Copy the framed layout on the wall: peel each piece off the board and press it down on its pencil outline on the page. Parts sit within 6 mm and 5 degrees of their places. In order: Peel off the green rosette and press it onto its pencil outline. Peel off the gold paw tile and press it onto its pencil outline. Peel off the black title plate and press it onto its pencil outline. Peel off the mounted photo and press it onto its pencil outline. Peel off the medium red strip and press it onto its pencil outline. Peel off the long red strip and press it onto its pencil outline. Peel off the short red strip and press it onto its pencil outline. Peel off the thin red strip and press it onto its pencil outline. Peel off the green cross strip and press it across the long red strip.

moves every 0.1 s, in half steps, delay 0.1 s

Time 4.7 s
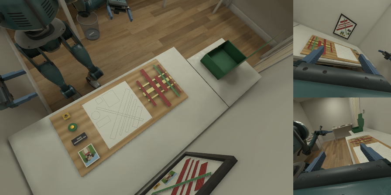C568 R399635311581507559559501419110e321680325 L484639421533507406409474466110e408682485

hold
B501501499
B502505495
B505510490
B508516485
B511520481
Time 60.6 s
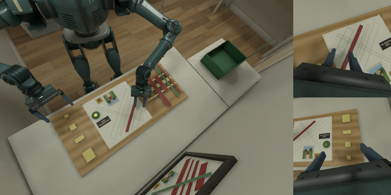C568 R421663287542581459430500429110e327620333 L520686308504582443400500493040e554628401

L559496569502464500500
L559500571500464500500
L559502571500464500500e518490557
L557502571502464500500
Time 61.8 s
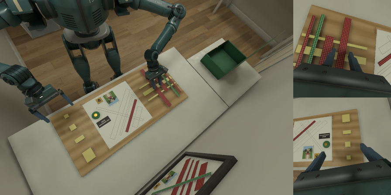C568 R421663287542581459430500429110e327620333 L547689342534583455421499439040e562626431

hold
hold
L496514502500500498497
L494528502
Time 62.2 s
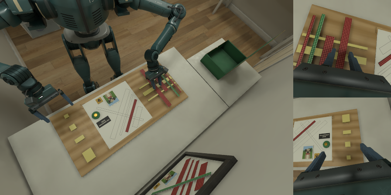C568 R421663287542581459430500429110e327620333 L547689342534583456421500439039e562626430

L496530502
L498520500
hold
L500506500
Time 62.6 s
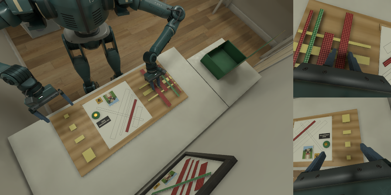C568 R421663287542581459430500429110e327620333 L546694342535583456421500439037e561628429

hold
L500506500500500500497
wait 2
L500506500502500502497
hold
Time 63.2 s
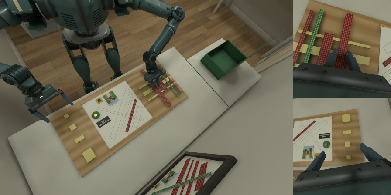C568 R421663287542581459430500429110e327620333 L546694342535582455421500439034e561628429

L500506500502500500497
hold
L500506502500500500497
hold
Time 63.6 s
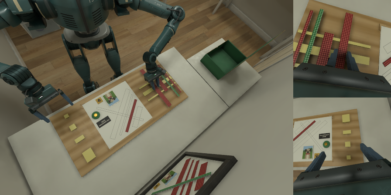C568 R421663287542581459430500429110e327620333 L546694342535582456421501439028e561628429

hold
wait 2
L502496502
L498482500
L485468487502506500500
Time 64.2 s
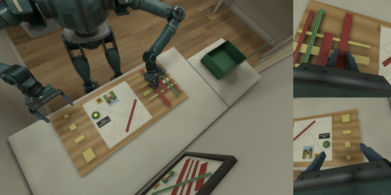C568 R421663287542581459430500429110e327620333 L546694343535582455421501439028e561628430

L467464473500516500500e499488476
L444468454500526500500e496490456
L426478441500532500500e491498440
L417486434500536502500
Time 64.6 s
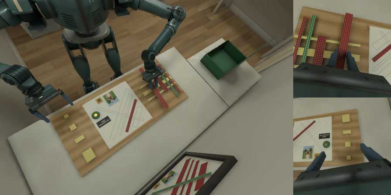C568 R421663287542581459430500429110e327620333 L539687337530583452415501447027e561626425

L415492432500538502500
L419494434500538500500
L417496432500538500500
L415500434500538500500e471500431
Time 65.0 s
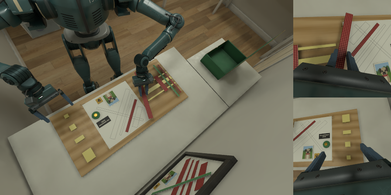C568 R421663287542581459430500429110e327620333 L522685323516583446404501472027e558628410

L415504434498538502500e467500433
L419508436498536502500
L419510436500536500500
L424512443500532500500
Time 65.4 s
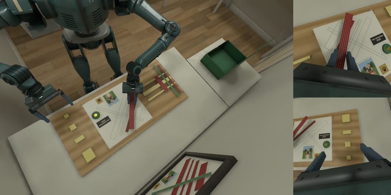C568 R421663287542581458430500429110e327620333 L505686308501583444400500499027e551629396

L438514453500528500500
L457516468500520502500
L473516479500512502500
L486512491
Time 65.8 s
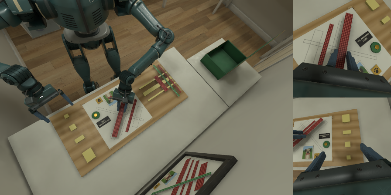C568 R421663287542581459430500429110e327620333 L492689298490583445402500519027e542631385

L496504498498502500500
L500500500
hold
hold
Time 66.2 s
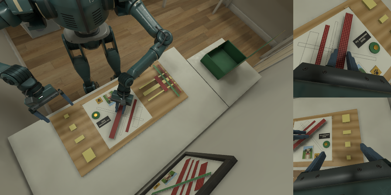C568 R421663287542581459430500429110e327620333 L490690296488583445402500522027e541632384

L504514500
L506526498
L504524498
hold
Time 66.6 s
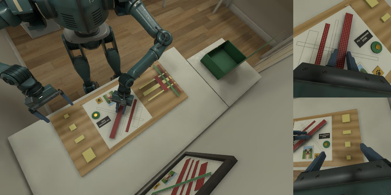C568 R421663287542581459430500429110e327620333 L491693296488583445402500522027e541633385

L500508500e498496496
L500512500500500500507
hold
hold
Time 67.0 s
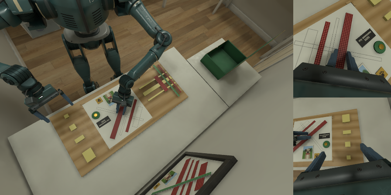C568 R421663287542581459430500429110e327620333 L491695296488583445402501522030e541633384

hold
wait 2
L500492500
L500486500500500500466
L500484500
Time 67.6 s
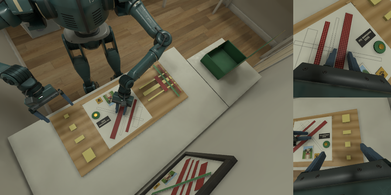C568 R421663287542581459430500429110e327620333 L491694296488583445402500522034e541633384

L500490500
L500500500
L500506500
L500512500
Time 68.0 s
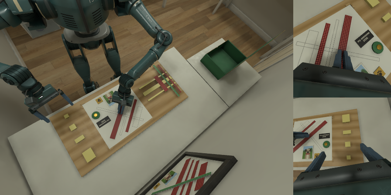C568 R421663287542581459430500429110e327620333 L491693296488583445402500522002e541632384

L500512500
L500512500
L500508500
L500508500
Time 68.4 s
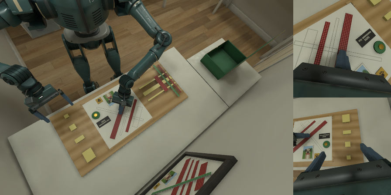C568 R421663287542581459430500429110e327620333 L491695296488582445402501522000e541633384

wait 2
L500496500
L504484502502498500540
L517472513500494500540
L535468528500488500540
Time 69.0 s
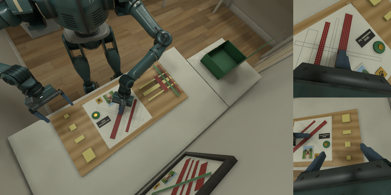C568 R421663286542581459430500429110e327620333 L491694296488583445402500521000e541633384

L560472545500478500534
L576478557500472500500
L585484566500468500500e547486568
L585490568500468498500e543484570
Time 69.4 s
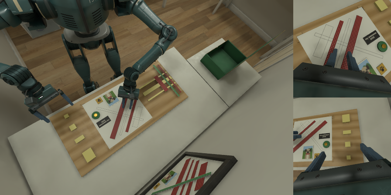C568 R421663286542581459430500429110e327620333 L502688305496582444400500507035e549630394

L585494566500468498500
L587496568500468500500
L587496568500468500500
L585498566502468500500
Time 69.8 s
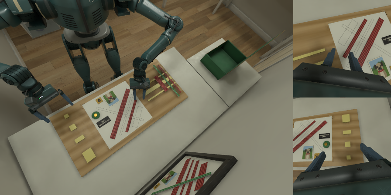C568 R421663286542581459430500429110e327620333 L520686320510582444401500484042e557628410

L583500566502468500500
L585502568500466500500e515484573
L587504568500466498500e513482575
L585506566500468498500e507486570
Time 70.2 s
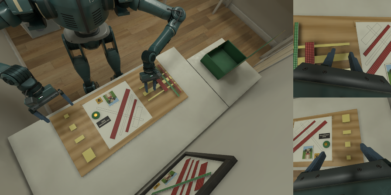C568 R421663287542581459430500429110e327620333 L537686334522583448408500461042e561626426

L575510561500472500500e503486564
L562510549500478500500
L544512536502482500500
L527514523502488500500
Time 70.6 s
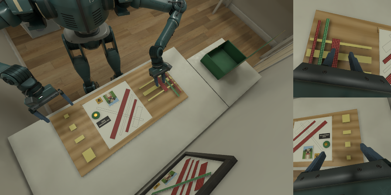C568 R421663287542581459430500429110e327620333 L553687348533582453418500443042e562623440

L514508511
hold
L500500500
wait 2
L498514500500500500497
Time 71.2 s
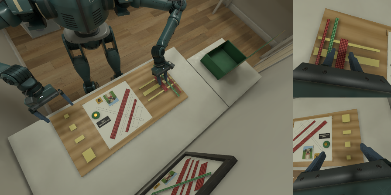C568 R421663287542581459430500429110e327620333 L557689351535583456421501439042e562622442

L496526500
L496526500
L498518500
L500510500
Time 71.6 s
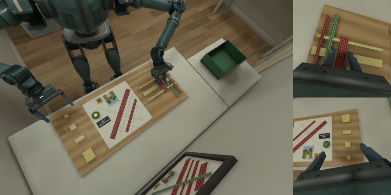C568 R421663287542581459430500429110e327620333 L556693351535583456421501439039e562624441

hold
hold
L500504500500500500497
hold
